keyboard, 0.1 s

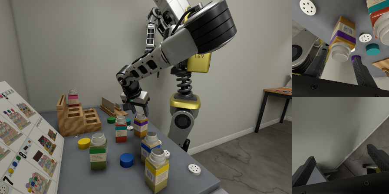R 37 91 1035, 7 76 64, 99 0 -11, 110. L -17 223 582, 23 85 48, -90 0 44, 56. Base. Camera 344, 1 25 97, 100 -4 0

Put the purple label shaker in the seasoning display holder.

L> f1
